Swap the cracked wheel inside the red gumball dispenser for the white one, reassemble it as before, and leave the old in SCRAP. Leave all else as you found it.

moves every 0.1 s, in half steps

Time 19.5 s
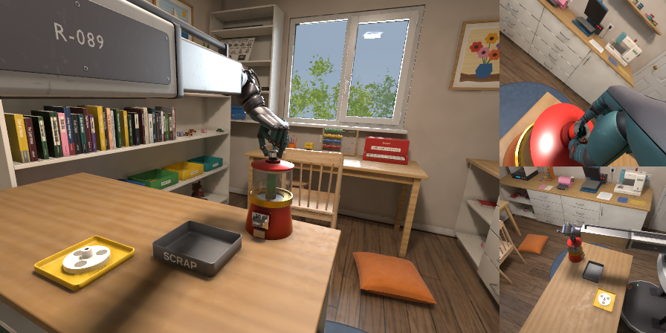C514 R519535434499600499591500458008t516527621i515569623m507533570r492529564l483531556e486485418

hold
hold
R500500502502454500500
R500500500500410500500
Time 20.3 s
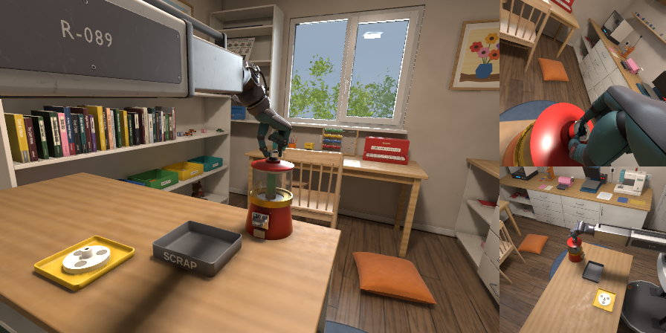C514 R519535433500600498591501542008t516528620i515569623m507533570r492529564l483531556e489485393

R502500498502388500500t499508498i502484497
R502500498500388500500
R502500498500388500500
R503500497500390502500
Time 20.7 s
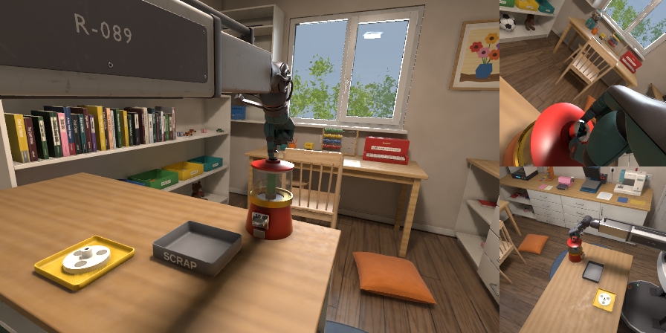C514 R519535433501600498523501597008t515528620i515570623m507533570r492529564l483531556e504485384

R503500497500388502500
R503500497500388502500
R504500499500388502500
R504500499498396502500
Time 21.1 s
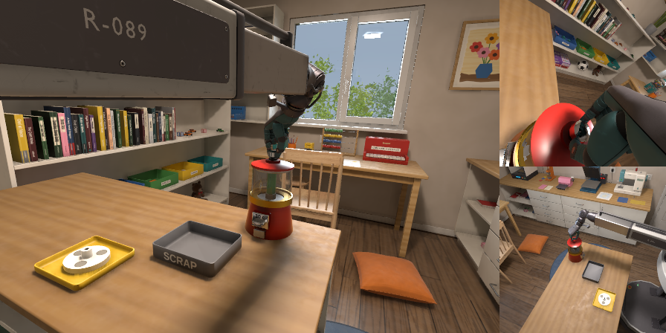C514 R519535433502600500446501584008t515528621i515569623m507533570r492529564l483531556e523484391

R504500499498432502500
hold
R503500497
hold
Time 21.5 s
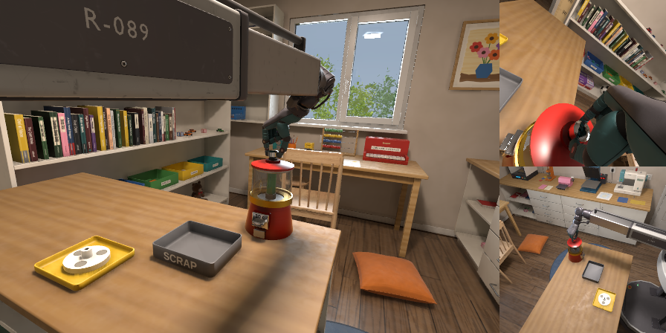C514 R519535434500600500424500565008t515527621i515569623m507533570r492529564l483531556e529484397

Rt500507499i501488498
R503500497500502500500t500502500i500496500
R503500497500512500500t500499500i501500500r500500499
R502500498500548500500i501500500r500500499
R500500498500586500500t500498500r499500500
